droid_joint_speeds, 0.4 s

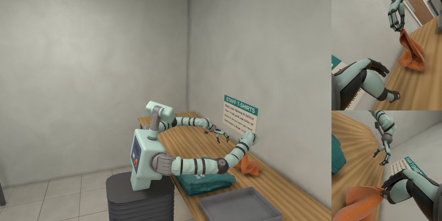R joints 91 39 -38 53 123 -81 -35, 707 -91 221, 28 22 -93, 16 95 28, 1, tips 13 36 102, 18 49 104, 4 50 104. L joints 88 59 -60 88 87 -50 33, 682 121 176, 25 -18 -95, -78 54 -31, 52, tips 13 -7 104, 18 -72 105, 4 -72 105. Torso joints 165. Base. Camera -208 -1281 960, 27 91 -31, 96 -29 -1

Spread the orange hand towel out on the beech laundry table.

[0.25, -0.01, -0.03, -0.14, 0.01, 0.06, 0.17, 1.00, 0.001, 0.002, 0.000, 0.000, 0.000, 0.000, 0.000, 0.000, 0.000, 0.00, 0.00, 0.00, 0.00, 0.00, 0.00, 0.00, 0.36, 0.000, 0.000, 0.000, 0.000, 0.000, 0.000, 0.000, 0.000, 0.000, 0.000, 0.000, 0.000, 0.000]
